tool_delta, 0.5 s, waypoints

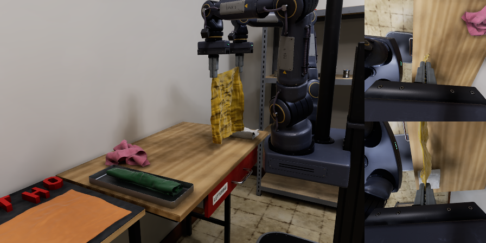R 263 72 1276, 0 100 0, -86 0 51, 2. L 116 73 1034, 0 100 0, -86 0 51, 2. Base. Camera 1219, -1 24 97, 100 3 0

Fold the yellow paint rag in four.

R500448505500500500501 L500447505500500500501 B500500500
